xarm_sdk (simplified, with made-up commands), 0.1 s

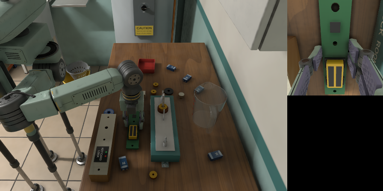R 621 -181 24, 0 0 -100, 100 9 0, 45. Base. Camera 730 -742 702, -9 73 -68, 99 10 -2
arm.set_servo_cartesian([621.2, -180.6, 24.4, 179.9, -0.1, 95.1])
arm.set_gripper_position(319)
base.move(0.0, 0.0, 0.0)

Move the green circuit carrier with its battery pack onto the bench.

arm.set_servo_cartesian([620.6, -180.2, 20.7, 179.9, 0.0, 95.0])
arm.set_gripper_position(252)
